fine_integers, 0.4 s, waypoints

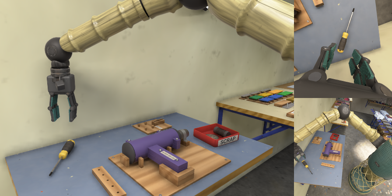R 925 -358 141, 1 0 -100, 91 41 1, 50. Base. Camera 344 240 411, 38 -89 -25, -92 -39 1
92492,-35792,14128,17078,26266,28,4998,0,0,0

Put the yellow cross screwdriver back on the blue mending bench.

92479,-35761,14276,17093,26290,2,5000,-8,0,4
